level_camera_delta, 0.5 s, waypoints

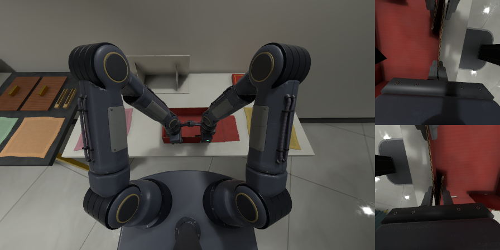R 80 728 333, -11 99 -1, -2 1 100, 22. L -37 721 327, 21 98 3, 3 2 -100, 2. Base. Head 0 60. Camera 777, 0 87 50, 100 0 0

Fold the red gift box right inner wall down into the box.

R500500500500500500493 L500500500500500500501 B500500500 E500500
